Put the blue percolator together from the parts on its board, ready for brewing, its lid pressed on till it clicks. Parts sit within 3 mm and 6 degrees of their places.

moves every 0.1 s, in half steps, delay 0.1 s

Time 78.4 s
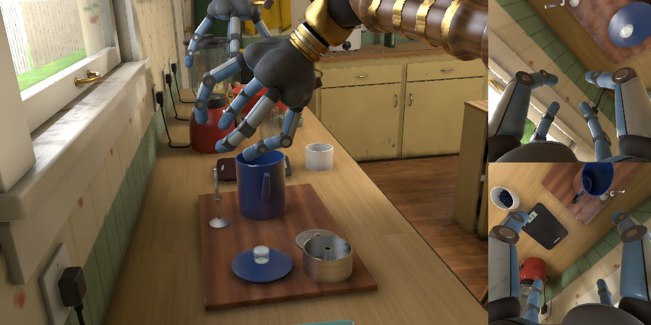C520 R486542551490599488401489493195t500390679i609500679m500609679r391500679e560502634 L485554439430571510571570505076t500553679i542500679m500457679r457500679e589517343

L490520582487524485500t500487499i487500499m500513499r513500499e427468551
L489520575487516475500t500487499i487500499m500513499r513500499
L491518568491508469500t500488500i494500500m500506500r506500500
L493516558491504465500t500489500i495500500m500505500r505500500
L492516552492502463500t500495500i499500499m500502499r502500499e429472580
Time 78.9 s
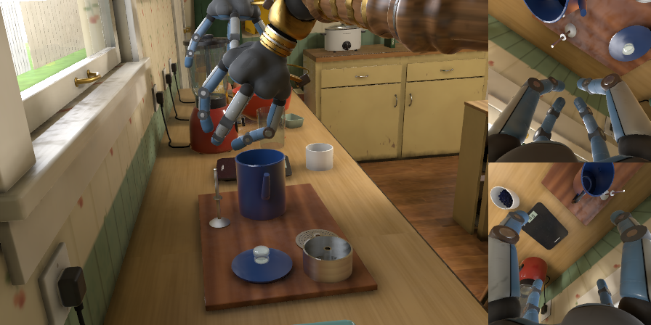C520 R486542551490599488401489493195t500390679i609500679m500609679r391500679e560502634 L482560460448585511583553485039t500532679i526500679m500474679r474500679e569509357

L493516550492500463500t500498498i492500497m500508497r508500497e434476582
L493516550491500465500t500498500i499500500m500501500r501500500e440488585
L493516550493500466500t500498500i499500500m500501500r501500500e442494592
L493518548493500468500t500494498i494500497m500506497r506500497e449496591
L494516544492500472500t500499501i501500501m500499501r499500501
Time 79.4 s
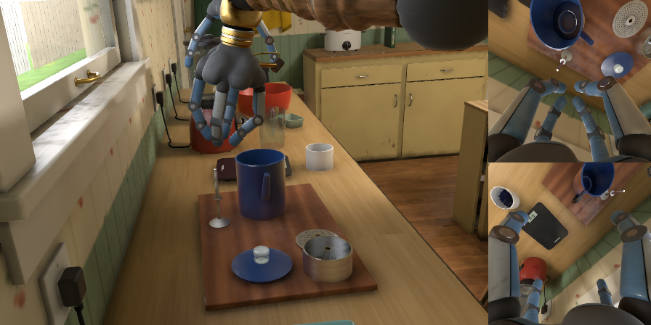C520 R486542551490599488401489493195t500390679i609500679m500609679r391500679e560502634 L481565473477597505596523482030t500527678i522500678m500478678r478500678e552503380

L494512534493500476500t500500501i500500501m500501500r501500500
L497508522496500483500t500496499i495500498m500505498r505500498
L501504513498498489500t500499500i501500500m500499500r499500500
L503502507499498496500t500500501i504500502m500496502r496500502
L502502502498500498500i506500502
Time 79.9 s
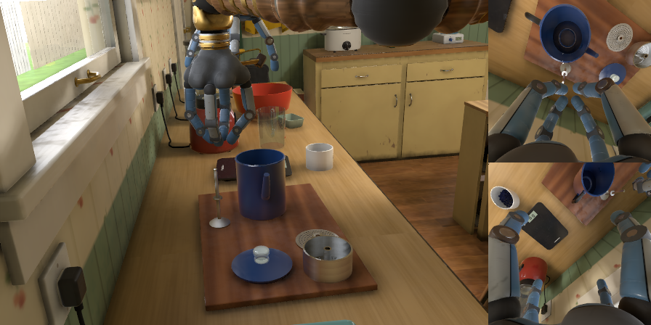C520 R486542551490599488401489493195t500390679i609500679m500609679r391500679e560502634 L480569481498600500598502482021t500522678i518500676m500482676r482500676e544503397

L502500502i503500501
hold
L502498498500500500500m500499500r499500500
hold
hold
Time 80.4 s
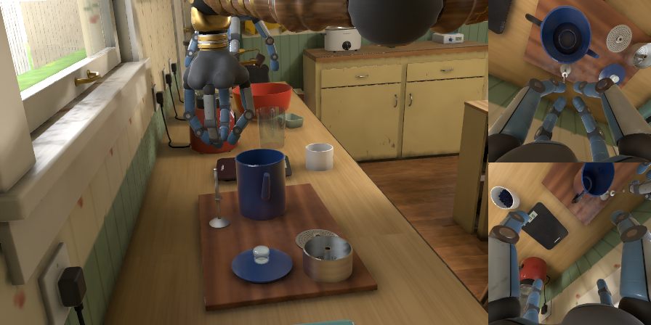C520 R486542551490599488401489493195t500390679i609500679m500609679r391500679e560502634 L480569482500600500598500482028t500524679i524500679m500477679r476500679e543504399

hold
hold
L503498497
L505498495
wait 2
L500502500
L490524506
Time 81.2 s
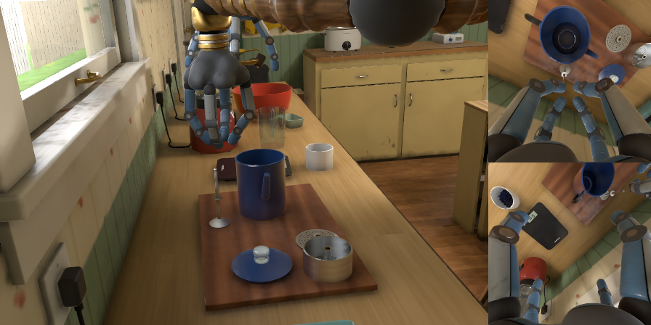C520 R486542551490599488401489493195t500390679i609500679m500609679r391500679e560502634 L480569482500600500598500482028t500524679i524500679m500476679r476500679e543504398

L481548512e491524531
L483560511e494526525
L492558506502500500500
L500550498
L503540497
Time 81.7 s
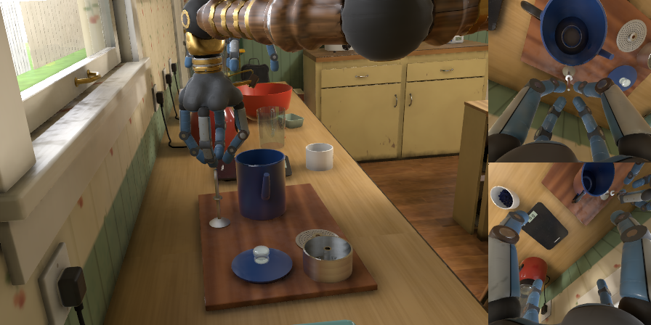C520 R485542551490599488401489493195t500390679i609500679m500609679r391500679e560502634 L476582485501600500598499482028t500524679i524500679m500476679r476500679e542510403

L505528497
L502518498
L502508498
hold
hold
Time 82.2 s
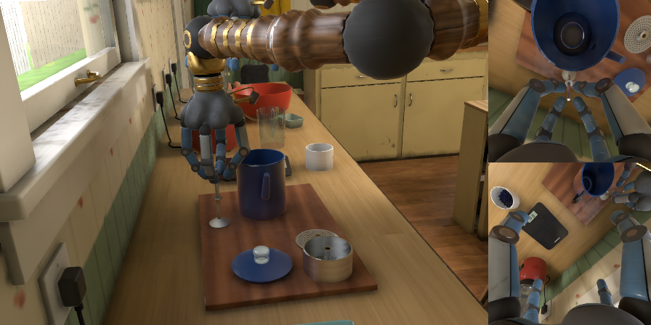C520 R486542551490599488401489493195t500390679i609500679m500609679r391500679e560502634 L476590484500600500598500482028t500524679i524500679m500476679r476500679e542514403

hold
Lt500494500i495500500m500505500r505500500
hold
Lt500494500i495500500m500505500r505500500
Lt500494500i495500500m500505500r505500500
Lt500494500i495500500m500505500r505500500
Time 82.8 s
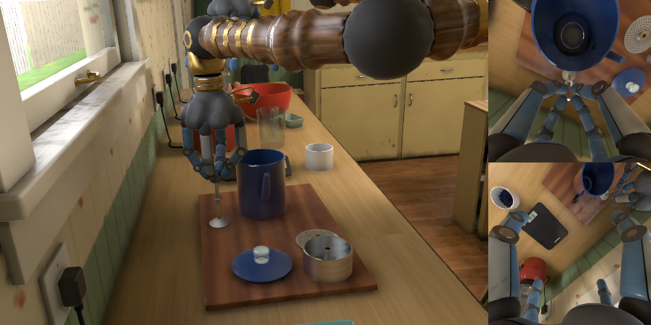C520 R486542551490599488401489493195t500390679i609500679m500609679r391500679e560502634 L476590484500600500598500482017t500517679i519500679m500481679r481500679e542514403

Lt500494500i495500500m500506500r506500500
Lt500494500i494500500m500506500r506500500
Lt500494500i494500500m500506500r506500500
Lt500499499i494500499m500501499r507500499
Lt500496498i497500498m500505498r504500498
